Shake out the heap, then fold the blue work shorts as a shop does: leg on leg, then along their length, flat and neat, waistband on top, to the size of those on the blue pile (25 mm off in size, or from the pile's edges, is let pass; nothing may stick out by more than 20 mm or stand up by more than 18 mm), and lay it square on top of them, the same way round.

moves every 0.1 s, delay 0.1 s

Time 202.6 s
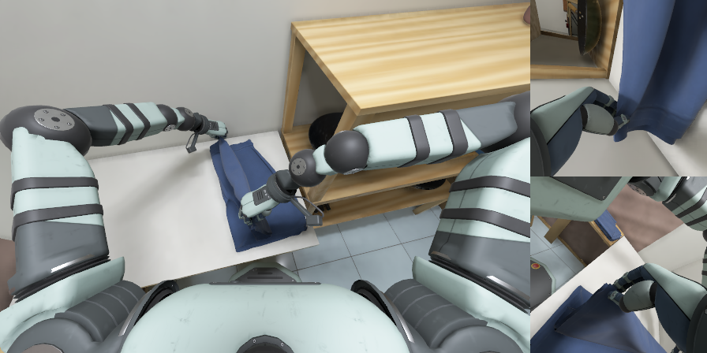C558 R490607286495600494403494478000t514537602i518550606m505550605r489544603e581539295 L450632383481587546403492475000t515463603i517449606m503452605r489458602e413551299 E500557

R470475493493500496500 L486488495502501498500
R472476493494500497500e470491505 L487488495502501498500
R474477493494500497500e472494505 L488489496502501498500
R476479494494499497500 L489490496502501498500
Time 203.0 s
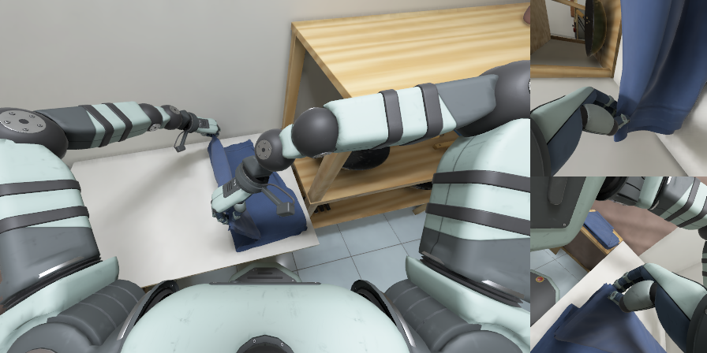C558 R478597283500599484402497479000t514537602i518550606m505550605r489544603e569534297 L444627381485586549403497476000t515463603i517449606m503452605r489458602e408549295 E500557

R479482494495499497500 L490491496502502498500
R481484495496500498500 L491491497
R484486496497500498500 L493493497501501499500
R492491497498500499500 L497495498
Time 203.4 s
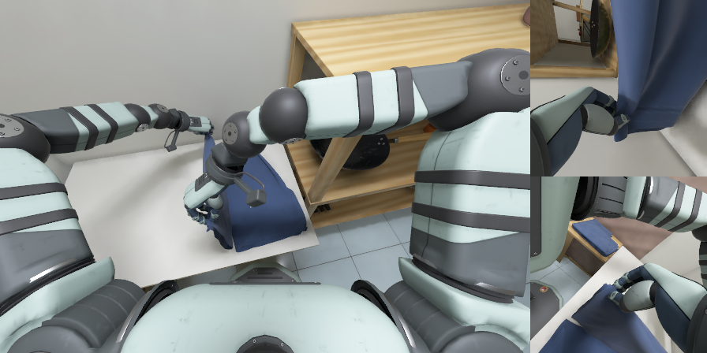C558 R469590281505597477402500478000t514537602i518550606m505550605r489544603e560532297 L440624380488585551402499478000t515463602i517449606m503452605r489458602e404548292 E500557

R498496498 Lm501513493
hold
hold
hold
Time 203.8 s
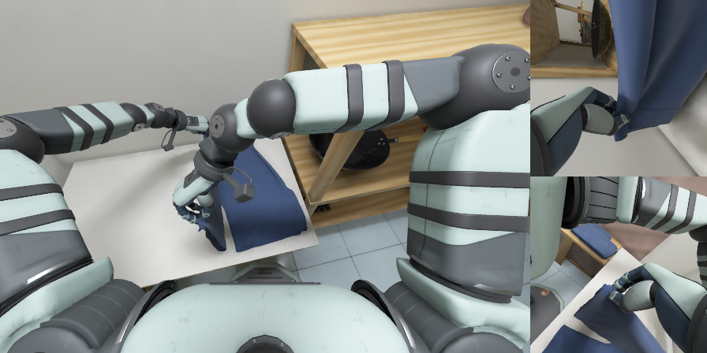C558 R468588281505597476402500478000t514537602i518550606m505550605r489544603e559531297 L440624380489585551402500479000t515463602i517449606m503452605r489458602e404548292 E500557

hold
hold
R502500498
hold
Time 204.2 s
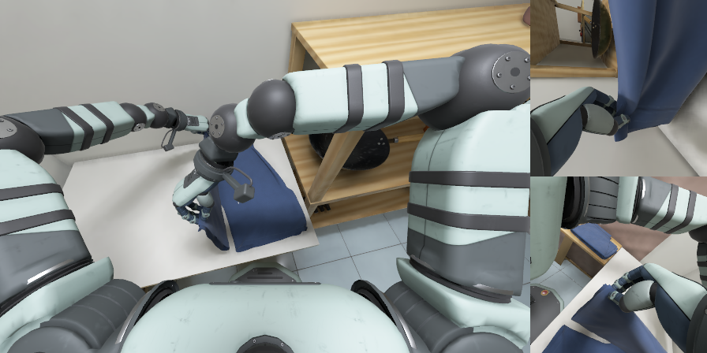C558 R468588281505597476402500478000t514537602i518550606m505550605r489544603e559531297 L440624380489585551402500479000t515463602i517449606m503452605r489458602e404548292 E500557

hold
hold
hold
hold
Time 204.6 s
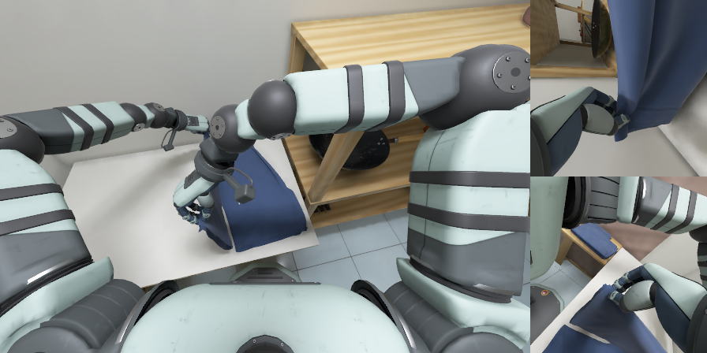C558 R468588281505597476402500478000t514537602i518550606m505550605r489544603e559531297 L439624380489585551402500478000t515463602i517449606m503452605r489458602e404548292 E500557

hold
hold
hold
hold
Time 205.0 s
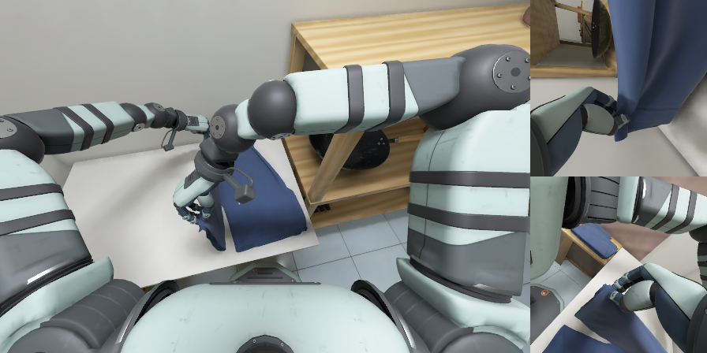C558 R468588281505597476402500478000t514537602i518550606m505550605r489544603e559531297 L439624380489585551402500478000t515463602i517449606m503452605r489458602e404548292 E500557

hold
hold
hold
hold
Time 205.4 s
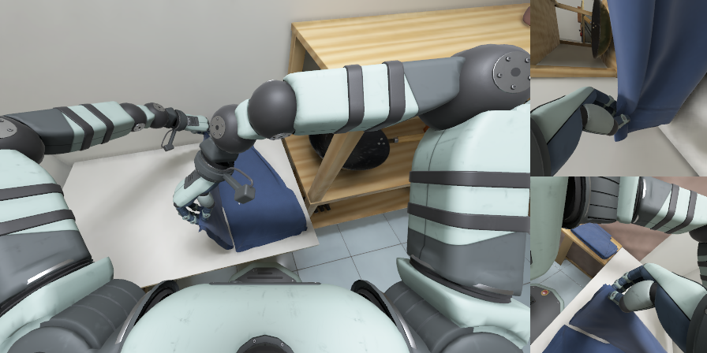C558 R468588281505597476402500478000t514537602i518550606m505550605r489544603e559531297 L440624380489585551402500478000t515463602i517449606m503452605r489458602e404548292 E500557

hold
hold
hold
hold
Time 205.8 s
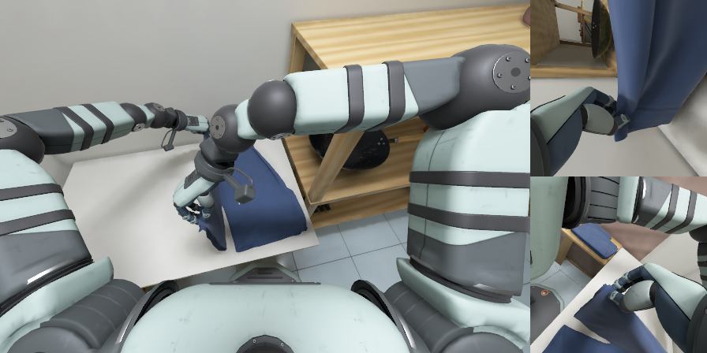C558 R468588281505597476402500478000t514537602i518550606m505550605r489544603e559531297 L440624380489585551402500478000t515463602i517449606m503452605r489458602e404548292 E500557

hold
hold
hold
hold
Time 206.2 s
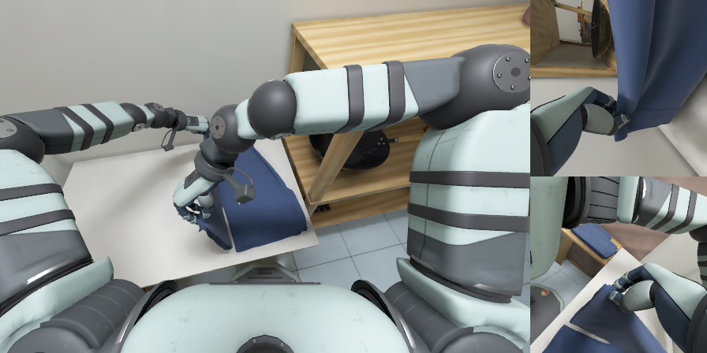C558 R468588281505597476402500478000t514537602i518550606m505550605r489544603e559531297 L439624380489585551402500478000t515463602i517449606m503452605r489458602e404548292 E500557

hold
hold
hold
hold
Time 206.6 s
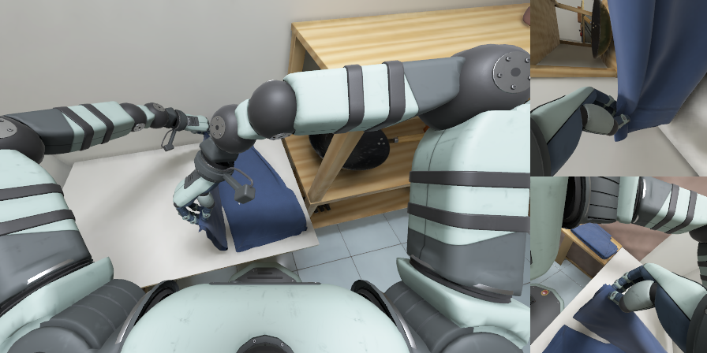C558 R468588281505597476402500478000t514537602i518550606m505550605r489544603e559531297 L440624380489585551402500478000t515463602i517449606m503452605r489458602e404548292 E500557

hold
hold
hold
R510504501501501503500 L504500500499499501500
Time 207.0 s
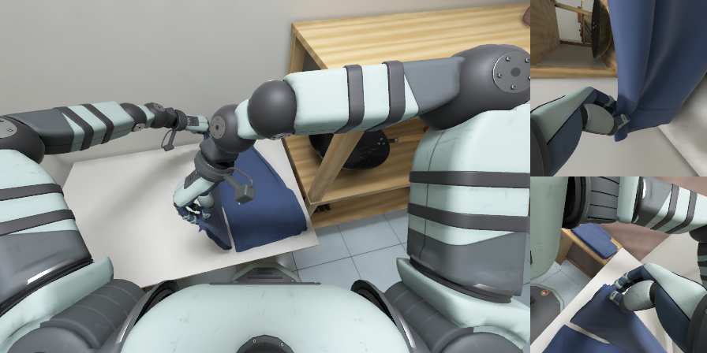C558 R468588281505597476402500478000t514537602i518550606m505550605r489544603e559531297 L440624380489585551402500478000t515463602i517449606m503452605r489458602e404548292 E500557

R519509502502501506500 L508502501
R524512504502501507500 L510503502498498502500
R523512504502502507500 L510504502498498503500
R521514503502503508500 L509505501498498503500
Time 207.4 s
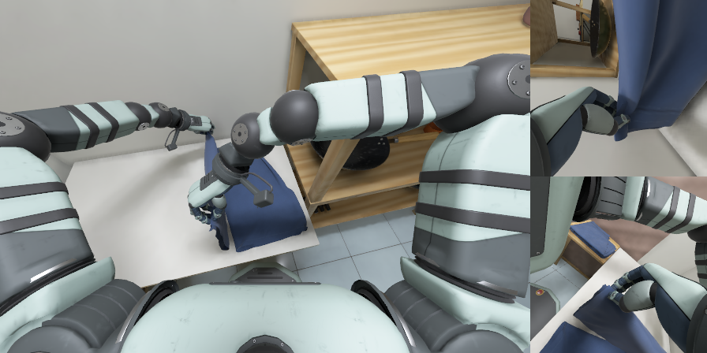C558 R473592282499597478402494480000t514537602i518550606m505550605r489544603e567534297 L442625381487586549403498477000t515463602i517449606m503452605r489458602e406548294 E500557

R521517503502503508500 L509507501498498503500
R521519503503503508500 L511508501498498503500
R521519503503504508500e531524498 L512508502498498503500
R521519502503504508500 L511507502
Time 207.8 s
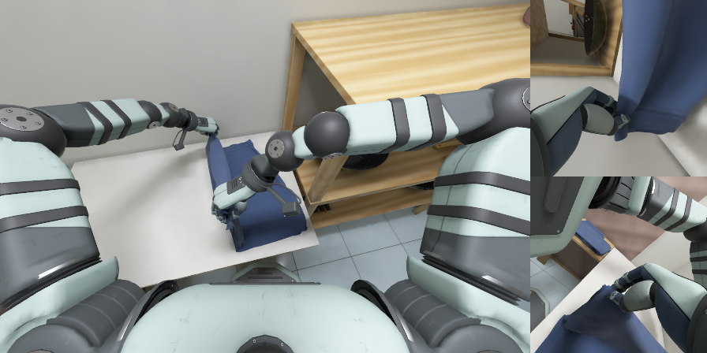C558 R482600284485597482403482484000t514537602i518550606m505550605r489544603e583544297 L446628382481587546404493474000t515463603i517449606m503452605r489458602e412548297 E500557

R521519502503504508500m499486493 L511507502498499502500
R520519502504504508500 L510508501498498503500
R520519503504503509500 L511507502498498503500
R521520503504503509500 L510508502498498503500t504465476
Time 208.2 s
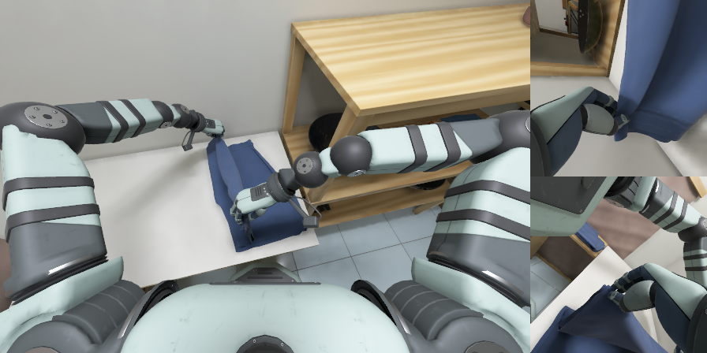C558 R490608286472595488405471488000t514538602i518550606m503549605r489544603e596554293 L450632383477587543405488472000t515463603i517449606m503453605r489458602e417550300 E500557

R520520503503503509500i498472486 L511508502498499503500
R520519502503503508500t505533477 L510508501499498503500
R520519502503503508500r500498500 L510507501499498503500
R519519502503503509500i498472485 L509507501498499502500e511510507
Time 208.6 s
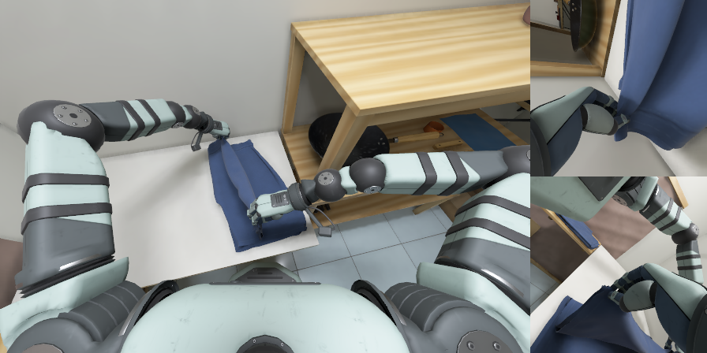C558 R497615288461592493408461491000t514538602i518550606m503549605r490544603e605563287 L453635384473587540406484471000t515463603i517449606m503452605r489458602e421551303 E500557

R518518502502503510500t505534476 L508506502
R517517503501502511500r500498499 L506507501499499501500
R517517503501502511500 L506506501499499502500
R517517502501502511500 L507506501499499502500
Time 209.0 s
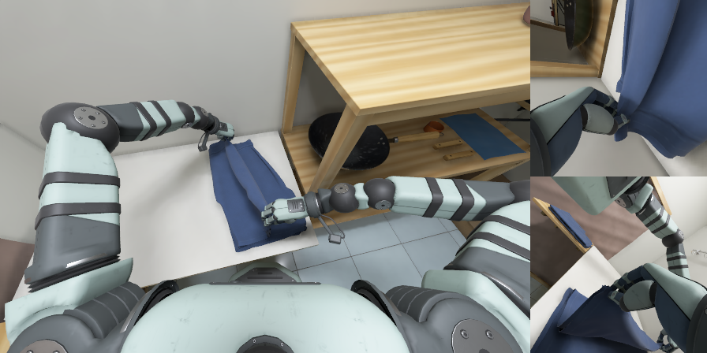C558 R505623289447584498416447493000t514538602i518550606m503549605r489543603e616575274 L457638385470588538407481469000t515463603i517449606m503452605r489458602e426554305 E500557

R517517502501502511500 L508506501i499528486
R517517502501502511500 L508507501499499501500
R515516502501502510500 L506506501
R510510501 L504503500500499501500t504465475
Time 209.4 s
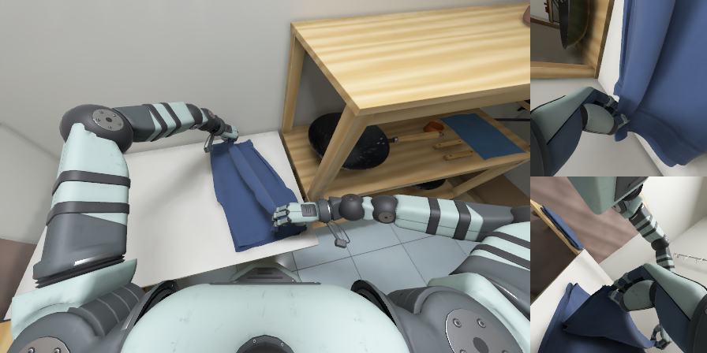C558 R512630291434575501425434495000t514539602i518550606m503549605r489543603e619581267 L460641386468588536407479469000t515463603i517449606m503452605r489458602e430556307 E500557

hold
hold
L498499499
hold
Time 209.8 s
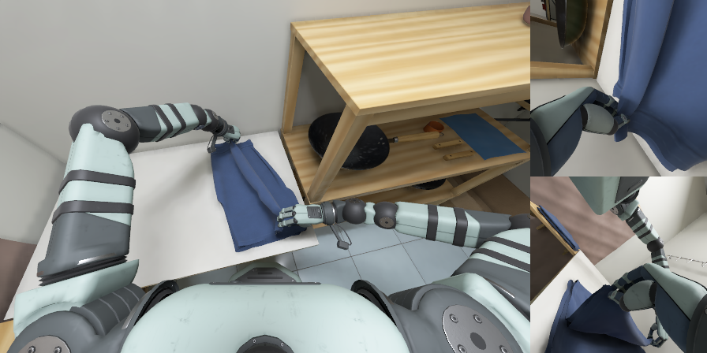C558 R513632291431573501427432495000t514539602i518550606m503549605r489544603e619581266 L461642386467587536408478468000t515463603i517449606m503452605r489458602e430556307 E500557

hold
R499499499
R498499499 L498499500
hold
L498500499
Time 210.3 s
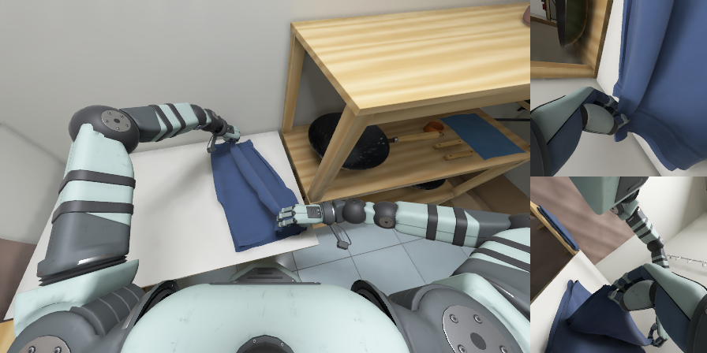C558 R513632292432573501427432495000t514539602i518550606m503549605r489544603e619581267 L461642386467587536408478468000t515463603i517449606m503452605r489458602e430556307 E500557

hold
hold
hold
hold
R503503500501500502500 L502502500
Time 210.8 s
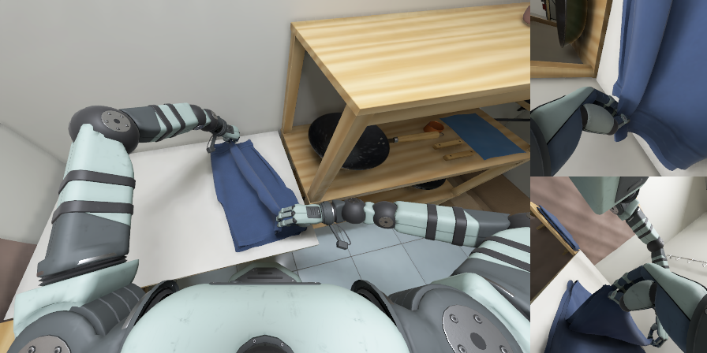C558 R513632291432573501427432495000t514539602i518550606m503549605r489544603e619581267 L461642386467587536408478468000t515463603i517449606m503452605r489458602e430556307 E500557

R507507501501500504500 L506505501
R510511501500500505500 L509508501
R511512501500500505500 L510509501
R510511501500500505500 L509509501
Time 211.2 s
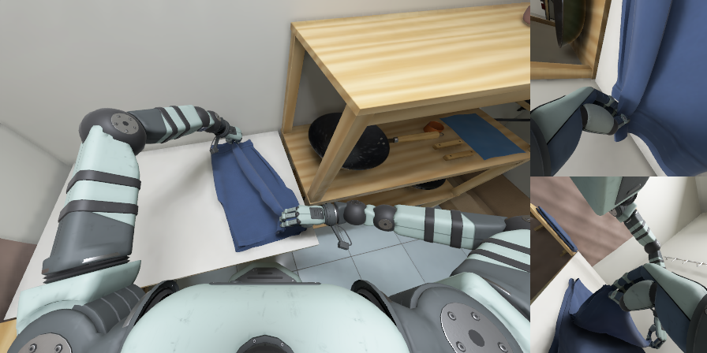C558 R516635292427568502432427494000t514539602i518550606m503549605r489544603e619583266 L464645387467587536408478468000t515463603i517449606m503452605r489458602e433559308 E500557

R508509500500500504500 L507508501t504466476
R504505500 L504504500t501479488i499516493m501503497r499492501
Lt498509501i500493500m501485501r499480502
R499499499500500500500 Lt498532502i500477500m501477501r499472500
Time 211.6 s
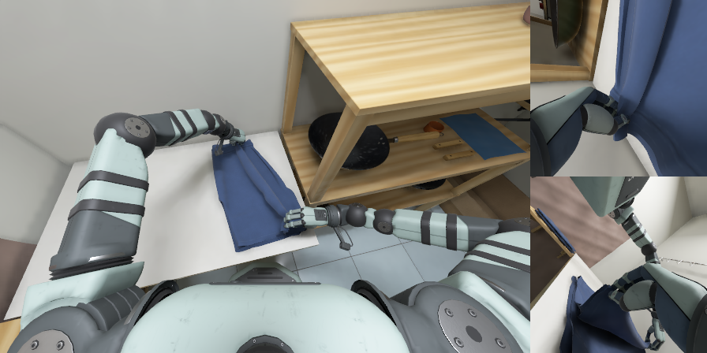C558 R518638293424566501435425494000t514539602i518550606m503549605r489544603e619585266 L466648387467587536408478468001t515463603i517449606m503451605r489453603e435561309 E500557

Lt498537501i501474499m500474499r500474499
Lt499529500m500484499r502484498
Lt499511499i500493499
Li500499500
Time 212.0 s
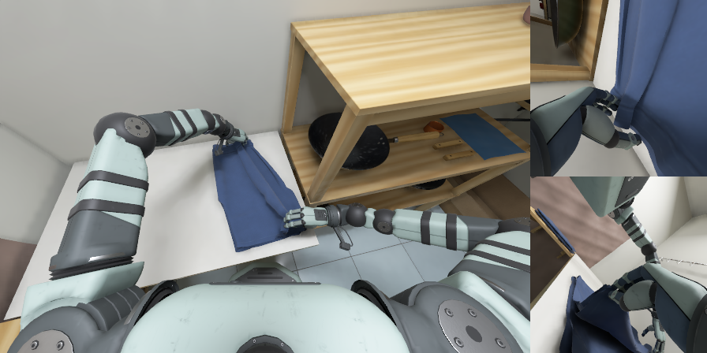C558 R518638293424565501435425495000t514539602i518550606m503549605r489543603e619585266 L466647387467587536408478468063t513499604i518423605m503424605r490424602e435561309 E500557

Lr500499500
Li500501500
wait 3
L498497500499498493500
L497495500498496485500
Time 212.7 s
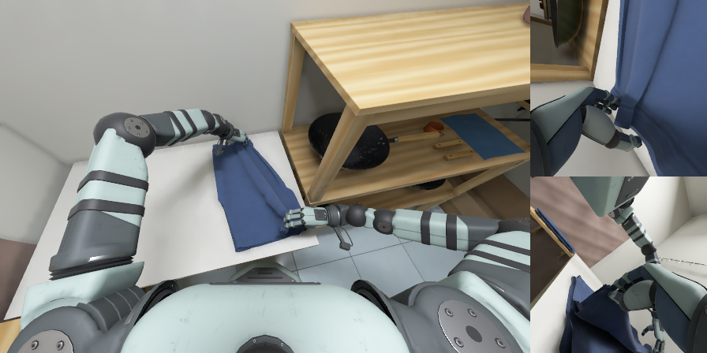C558 R518638293424565501435425495000t514539602i518550606m503549605r489543603e619585266 L466647388469588535407481468062t512498604i518424605m503424605r490423602e434561309 E500557

L495494500498494481500
L495494500498494481500
L496495500498494481500
L496494501498494481500
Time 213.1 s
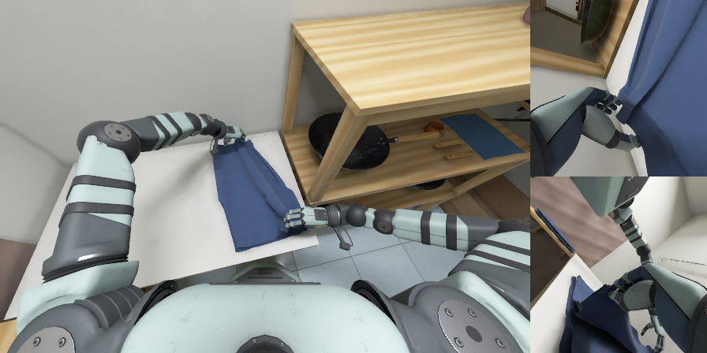C558 R518638293424566501435425495000t514539602i518550606m503549605r489543603e619585266 L465645388491595531409505460062t512498604i518424605m503424605r490423602e424566307 E500557

L496495501497494481500
L496495501498494481500
L496495500498494481500
L496495500498494481500
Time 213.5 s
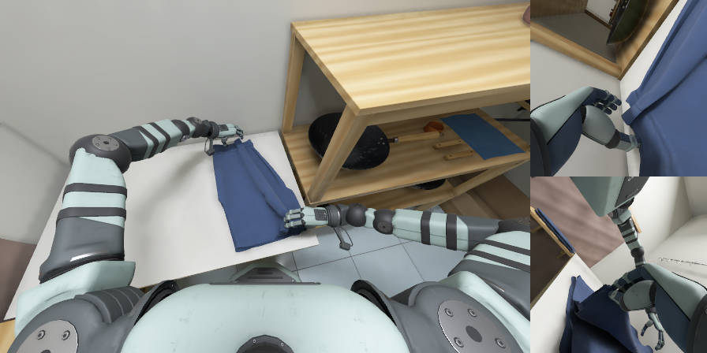C558 R518638293424566501435425495000t514539602i518550606m503549605r489543603e619585266 L464644388515595527417527452062t512498604i518424605m503424605r490423602e416573305 E500557

L496495500498494481500
L496497500498495483500
L498500500499497489500
L501505500
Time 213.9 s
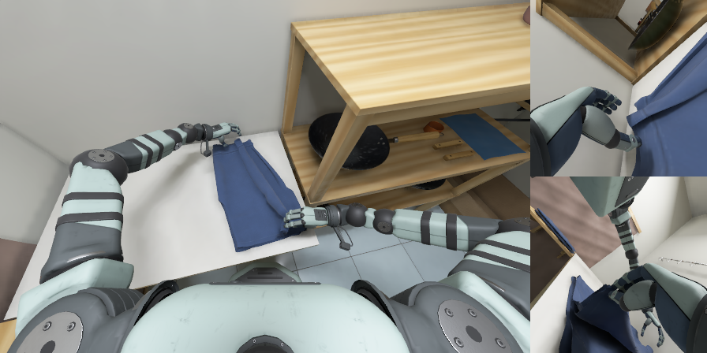C558 R519638293424566501434425495000t514539602i518550606m503549605r489543603e620585266 L464643389534590527428543445062t512498604i518424605m503424605r490423602e412580302 E500557

L504508500
L504510500
L503509500
L503507500
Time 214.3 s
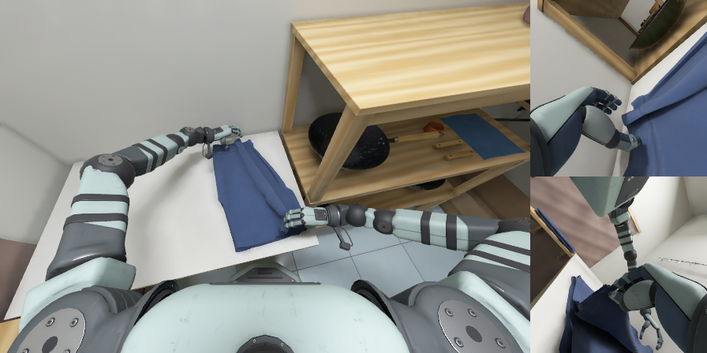C558 R518638293424566501435425495000t514539602i518550606m503549605r489543603e619585266 L465647389535590527429544445062t512498604i518424605m503424605r490423602e414583303 E500557

L505504500
R500500499 L507501501
R502501499500500501500 L510499502
R504503500 L512499502
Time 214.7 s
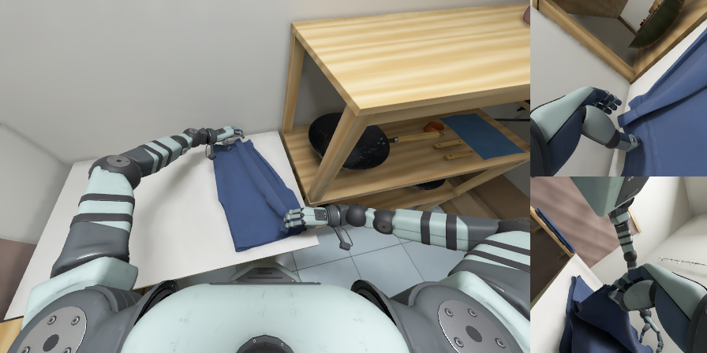C558 R519638293424565501435424495000t514539602i518550606m503549605r489543603e619585266 L468648390535590527429544445062t512498604i518424605m503424605r490423602e417585304 E500557

R505505501500500502500 L513499502
R506505500500500502500 L514499502
R507506500500500502500 L515499502
R507506501500501503500 L516499502
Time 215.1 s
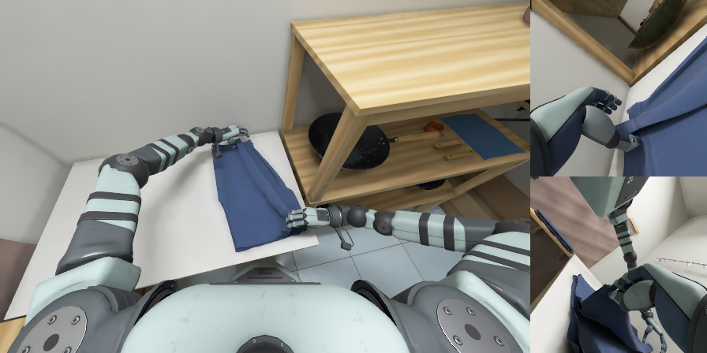C558 R521640293422563501437423495000t514539602i518550606m503549605r489543603e619586265 L474648392535590527429544445062t512498604i518424605m503424605r490423602e421585305 E500557

R507507501500501503500 L517499503
R508507501500501503500 L517499503
R508507501500500503500 L517499503
R508507501500500503500 L517498502
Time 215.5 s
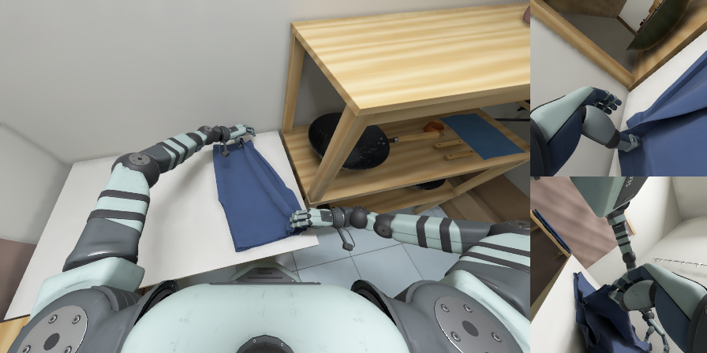C558 R524643294420559502440420496000t514539602i518550607m503549605r489543603e619588265 L481648393535590527429544445062t512498604i518424605m503424605r490423602e427586307 E500557

R508507502501500503500 L517498503
R508508501500501502500 L516499503
R508507501500501502500 L516499502
R507506501500501503500m501486493 L515499502
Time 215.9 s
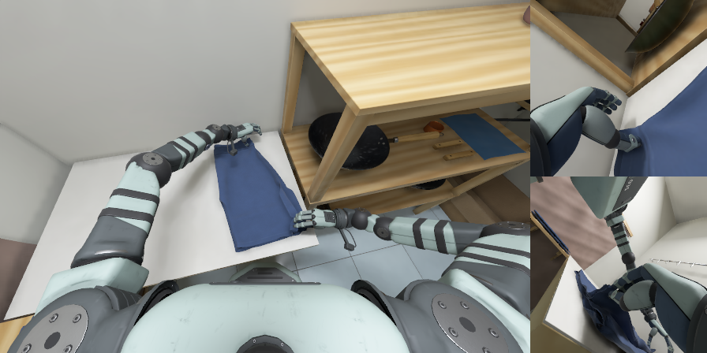C558 R528647295418557502443418496000t514539602i518551607m503549605r489543603e618590265 L488648395535590527429544445062t512499604i518424605m503424605r490423602e433588308 E500557

R507506501 L513499502t501499500
R506506500500500502500 L512499501
R505505500i498471485r500498499 L510499501
R504504500500500502500 L508499500
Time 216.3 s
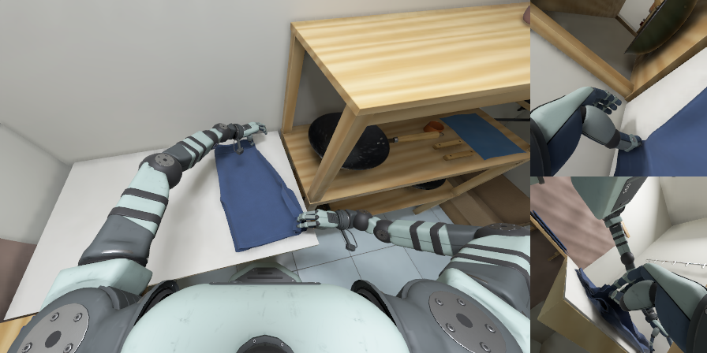C558 R531649296416554503446416496000t514539602i518551607m500548605r489543603e617593265 L493648396535590527429544445062t513498604i518424605m503424605r490423602e438589309 E500557

L505499499
hold
Rr501498500
hold
hold
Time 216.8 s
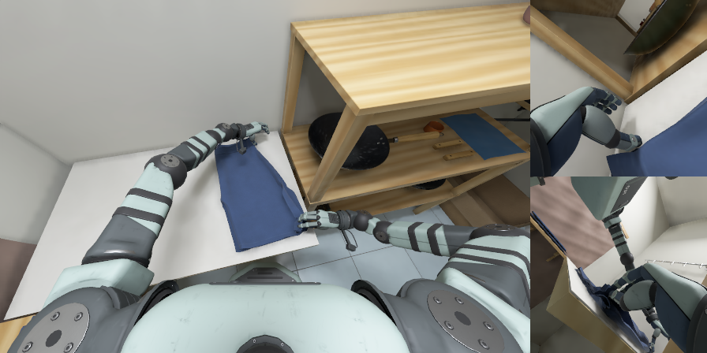C558 R531650296415553503447415496000t514540602i518551607m500547605r489542603e617594265 L495648397535590527429544445062t513498604i518424605m503424605r490423602e440590309 E500557

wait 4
Rt505530480i498472486m504488494r500499499 L499491494t500499500i500501500r500503500
R499498499t502517492i499481493m504493497r500502499 L498483490t500491500i500505500m500503500r500506500e479483501
Rt499496500i500495497m502500499r500507500 L497478488t500498500i500502500m500501500r500501500e476480500
R498497499t498492502i499497498m501499499r500505500e501501497 L498480488t500497500i500504500m500504500r500502500e481482498
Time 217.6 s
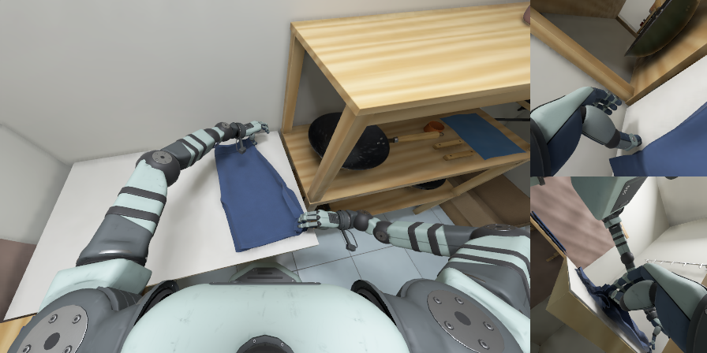C558 R531649296415553503447415496000t514539602i520550607m503548606r489544602e617593265 L494644394535590527429544445055t513493604i518427605m503425605r490427602e432584309 E500557

R499497500t498488502i498501498m500503499r500507500 L498480489499500500500t500496500i500505500m500505500r500504500e485484499
R499498499t499491502i498501500m500502500r500503500 L498482488i500505500m500505500e486486499
R499497499t500492501i499505501m500505501r500505500 L499487486t500495500i500504500m500505500r500505500e486488497
R498497499t500498500i500503500m500502500r500502500 L500495482501500499500t500496500i500504500m500505500r500505500e486491496
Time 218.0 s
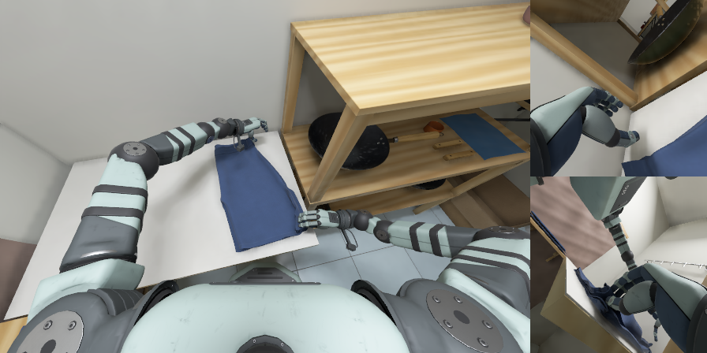C558 R531649296415553503447415496009t512528604i517549605m503550605r489550602e618593264 L494637391534590526429543445048t513490604i517431605m503429605r490430602e427578308 E500557

Rt501497500i501505500m500505500r500505500 L500498479t500499500i500501500m500502500e484496495
R499499499t500495500i501506500m500506500r500506500 L501499476500501499500t500489499i500507500m500503500r500504500e485495495
R504499500 L501498473500501499500t499500500i500501500m500501500r500502500e483496494
R509499501t500497500 L502498471501501499500t500498500i500504500m500505500r500504500e483495493
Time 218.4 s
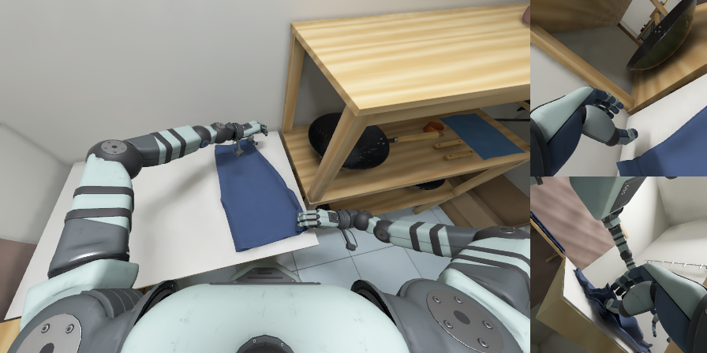C558 R531648296415553503447415496021t512522605i518556605m503556605r489557603e618593264 L495636382536590527429544445035t513483604i517437605m503434605r490435602e418575305 E500557

R514499501 L501500469501501499500t500499500i500503500m500505500
R516499501 L502498468501501499500t500496500i500505500m500505500r500504500
R516500501 L502499466501501499500t500496500i500504500m500505500r500504500
R516499502 L502498465501502498500t500496500m500502500r500504500
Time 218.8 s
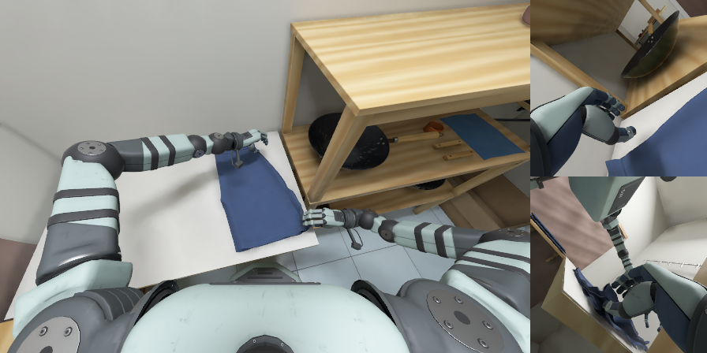C558 R537648297415553503447415496025t512521605i518558605m503558605r489558603e619592262 L496636369537589528429546447029t513482604i517441605m503439605r490440602e411572302 E500557

R515499501 L502499464t501482495i500510497m500505498r500504500
R512499500501500499500 L502499464501501498500t500499500i500502500m500502500
R507497500500501498500 L502498465501501498500t500500501i500503501m500504501r500504500e487502491
R504495500499501496500 L502499465501501499500t499503502m500503501r500505500e486504491
